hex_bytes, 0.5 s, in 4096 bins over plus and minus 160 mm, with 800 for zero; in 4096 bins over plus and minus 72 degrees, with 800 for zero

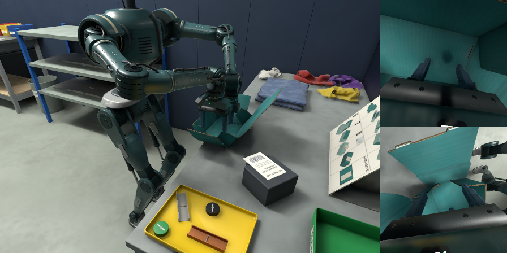R 91 451 767, 2 100 -2, -86 3 50, 85. L 173 526 913, 1 100 0, 50 0 86, 63. Base. Camera 1341, 0 50 86, 100 0 0

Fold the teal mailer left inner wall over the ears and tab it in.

7C582081A7F57FF7EF69B8008008008008008006AD800800800
